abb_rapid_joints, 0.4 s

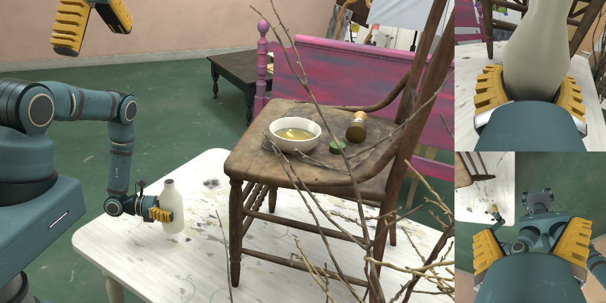R joints -51 19 -4 84 -12 91 48, 388 63 1388, 0 0 -100, 0 -100 0, 87. L joints 90 87 -4 88 104 98 -12, 223 516 710, 97 25 0, 25 -97 3, 68. Torso joints 190. Camera 795 -437 1557, -32 80 -50, 93 37 -1
T_ROB_R: MoveAbsJ [-50.9,19.1,-3.9,84.4,-12.2,91.4,48.3], vmax, fine, tool0;
T_ROB_R: g_MoveTo 87.0;
T_ROB_L: MoveAbsJ [89.9,87.1,-4.2,87.7,104.3,97.9,-11.7], vmax, fine, tool0;
T_ROB_L: g_MoveTo 68.1;
Set_torso [190.0];

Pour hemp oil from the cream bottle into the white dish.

T_ROB_L: MoveAbsJ [90.8,96.1,-3.5,74.2,104.8,95.8,-7.6], vmax, fine, tool0;
T_ROB_L: g_MoveTo 58.6;
